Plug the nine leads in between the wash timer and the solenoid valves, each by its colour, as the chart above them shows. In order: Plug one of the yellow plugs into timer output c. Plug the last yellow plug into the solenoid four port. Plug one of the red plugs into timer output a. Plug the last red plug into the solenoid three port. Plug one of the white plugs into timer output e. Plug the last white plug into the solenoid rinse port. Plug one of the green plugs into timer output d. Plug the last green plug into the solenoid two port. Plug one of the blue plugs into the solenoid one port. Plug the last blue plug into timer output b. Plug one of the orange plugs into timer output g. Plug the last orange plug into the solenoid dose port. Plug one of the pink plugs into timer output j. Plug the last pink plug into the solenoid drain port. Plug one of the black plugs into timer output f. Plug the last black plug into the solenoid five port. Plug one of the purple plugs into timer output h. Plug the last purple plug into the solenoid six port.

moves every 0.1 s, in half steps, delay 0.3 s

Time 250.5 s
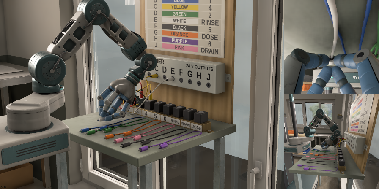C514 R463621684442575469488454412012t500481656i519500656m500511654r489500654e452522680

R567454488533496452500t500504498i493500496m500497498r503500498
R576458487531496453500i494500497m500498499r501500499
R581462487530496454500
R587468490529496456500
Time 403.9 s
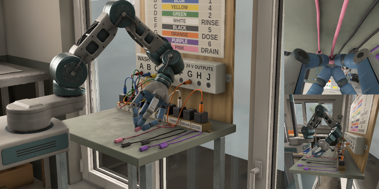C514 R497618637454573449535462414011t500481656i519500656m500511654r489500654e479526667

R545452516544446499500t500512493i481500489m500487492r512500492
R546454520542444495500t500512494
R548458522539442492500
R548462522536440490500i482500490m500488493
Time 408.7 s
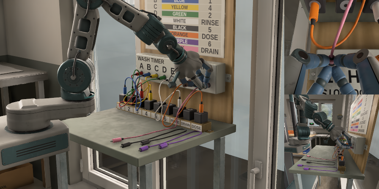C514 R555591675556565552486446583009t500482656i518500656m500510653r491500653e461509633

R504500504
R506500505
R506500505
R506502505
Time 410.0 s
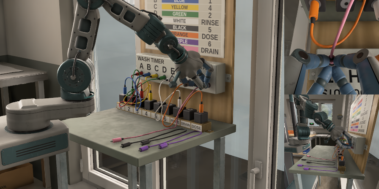C514 R556591675556565552486446583008t500482655i517500655m500510653r491500653e462510633

hold
R504500504t500512494i481500489m500487492r512500492
R501500499501500499500t500504498i492500496m500499498r501500498
R501500499t500495501i504500501m500512503r487500503
R500500497t500492502i509500502m500516504r483500504
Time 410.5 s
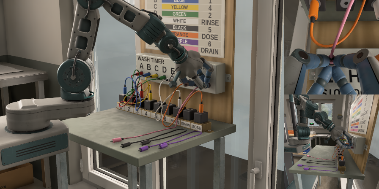C514 R556591675556565552486446583008t500482655i517500655m500510653r491500653e462510633

R493504493t500492502i509500502r486500504
R485508487t500494501
R484512485t500498500i502500500
R488514489
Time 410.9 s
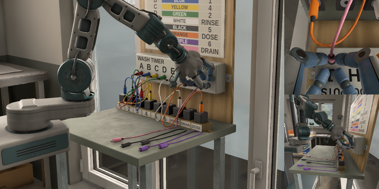C514 R556591675556564552486446583026t500476657i523500657m500521656r479500656e462510633

R496510496500498500500t500501500
hold
hold
hold
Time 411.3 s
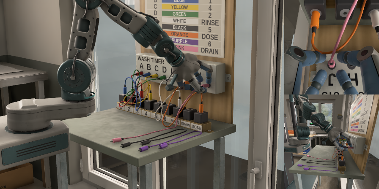C514 R553593672556564552485446583033t500473657i527500657m500526657r474500657e461509632

Rt500506500i495500500m500495500r505500500
Rt500512500i489500500m500489500r511500500
Rt500510500i489500500
Rt500507496i488500495m500489495r512500495
Rt500502500i497500500m500497500r503500500
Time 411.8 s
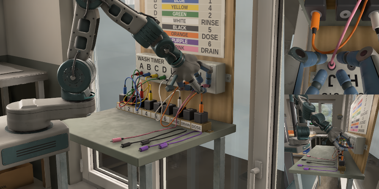C514 R553593672556564552485446583027t500477657i524500657m500524657r476500657e461509631

Rt500507497i490500495m500490495r510500495
Rt500516492i478500487m500479488r521500487
Rt500521487i470500479m500472480r528500480
Rt500515491i478500486m500480487r520500487
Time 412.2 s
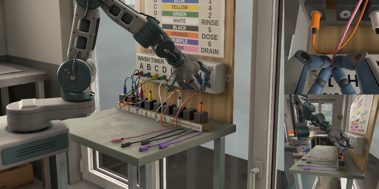C514 R553593672556564552485446583009t500485657i515500656m500514656r486500656e461509631

Rt500512493i482500489m500484490r516500490
R500502500t500512494m500486492r514500492
R504502504i483500490
R510502509t500513493i481500488m500484490r516500490
R516502515t500515492i479500487m500482489r518500489
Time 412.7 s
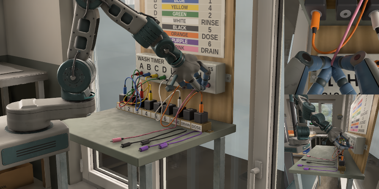C514 R553593672556564553485445582004t500487656i513500656m500510654r490500654e461509631

R521502522t500516491i477500486m500481488r519500488
R523502526
R522500523t500515491i478500486
R522500523r517500489
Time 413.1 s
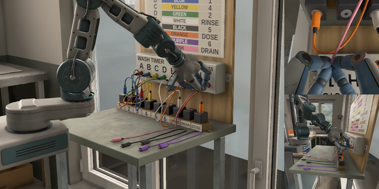C514 R554593672556564552486446583004t500487656i513500656m500510654r490500654e462510632

R518502522
R509502514t500516491i474500484m500481488r518500488
R500502506t500517489i473500482m500479486r520500486
R500502503t500518490i472500482r521500486
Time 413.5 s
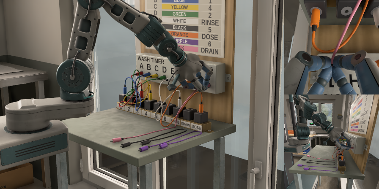C514 R555593673555565552486446583003t500487656i515500656m500509653r492500653e463510632

Ri473500482
R502500504i472500482
hold
Rt500516490i474500483m500480487r520500487
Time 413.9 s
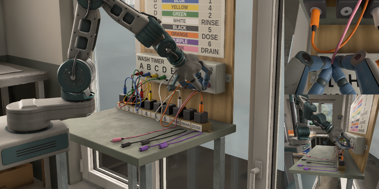C514 R554593673556564552485446583003t500488656i514500656m500510653r492500653e462510632

R500500500500500500500
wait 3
R501500501t500515492i476500485m500482489r518500489
Rt500506496i486500492m500491495r508500495
Rt500495500i501500499m500506502r493500502
Rt500490501i508500501m500513504r486500504
R501500501t500490502i509500502
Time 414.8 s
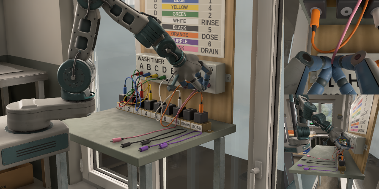C514 R554593673556564552485445583004t500487656i515500656m500510654r491500653e462510632

Ri508500501
Rt500498501i503500501
hold
Ri499500500
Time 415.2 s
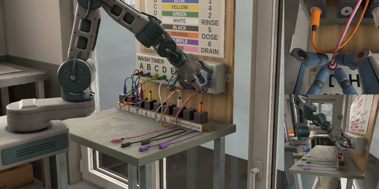C514 R554593673556564552485446583026t500477658i523500658m500522657r479500657e462510632

R497496497
R491492492
R484484485
R476476479502504504500
R466472469505512515500
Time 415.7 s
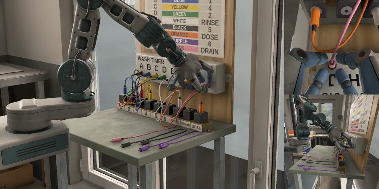C514 R554593673556564552485446583027t500476658i523500658m500523658r477500657e461509632

R457472464510522531500
R453480463514536547500
R451490464516550560500
R451500464515558564500
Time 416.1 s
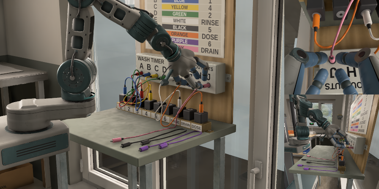C514 R548588668554567551494443582027t500476658i523500658m500523658r477500657e455508631

R449506465512564565500
R447512463508568563500
R444514463505572561500
R443516462500574559500
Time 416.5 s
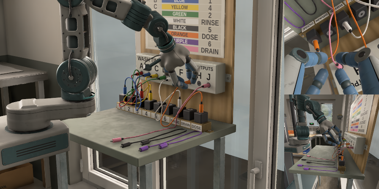C514 R537587660540582541546443568027t500476658i523500658m500523658r477500657e447508632

R440518462496576555500
R436524464491578551500
R433528464487578550500
R429532463483580546500
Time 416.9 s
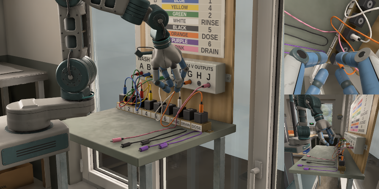C514 R525590651520594528591472529027t500476658i523500658m500523658r477500657e445508635

R429534463477580544500
R426536466472580540500
R428536470468580536500
R429538471462580533500
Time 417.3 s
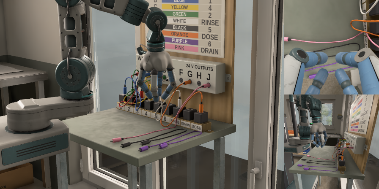C514 R510596643499599513597505474027t500476658i523500658m500523658r477500657e444508638

R432540474459580531500
R437542478455578527500
R439542481449576524500
R444542485444574520500
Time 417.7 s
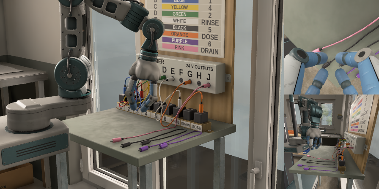C514 R495604636477597497564513424027t500476658i523500658m500523658r477500657e445508642

R451544488441570517500
R461542492444562514500
R472534499451550510500
R482524500463534505500
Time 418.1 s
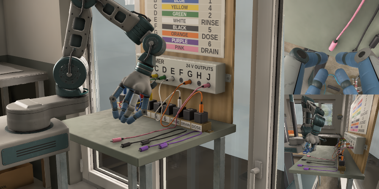C514 R482612632456588482514487402027t500476658i523500658m500523658r477500657e454509647

R489514501476520503500
R496506499
R500502500497502500500
hold
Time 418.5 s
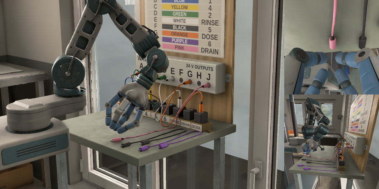C514 R476619631442577472483456412027t500476658i523500658m500523658r477500657e468516654

hold
hold
R501508501499496504500
R504516504496492510500
R512526508492490517500
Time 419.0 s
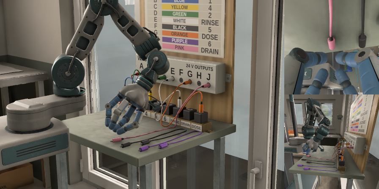C514 R476619631442577472482454413027t500476658i523500658m500523658r477500657e468516654

R515532508490490520500
R510532507491494516500
R506528503495498509500
R501518501
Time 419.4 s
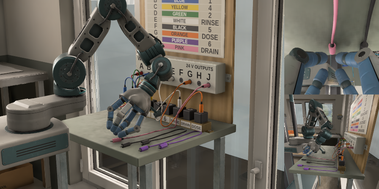C514 R478623632436568464493449414027t500476658i523500658m500523658r477500657e479523658

R501512501
R501510499
Rt500497501i503500501
R501508499500498500500t500496501i504500502
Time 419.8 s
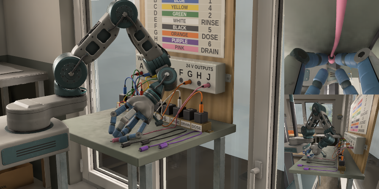C514 R478627633433564462496446416025t500479657i521500657m500523658r477500657e483527660

Ri505500502
Rt500495502
R501508499t500496502i504500502m500495500r505500500
Rt500497502
Ri503500502m500495500r505500500
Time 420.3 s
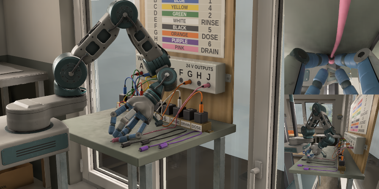C514 R478627633433564462496446416024t500480656i520500656m500523658r477500657e484528660

Rt500499500i499500500m500496498r503500498
Rt500505498i491500496m500489494r510500494
Rt500510495i483500491m500482489r517500490
Rt500511495i481500490m500483490r517500490
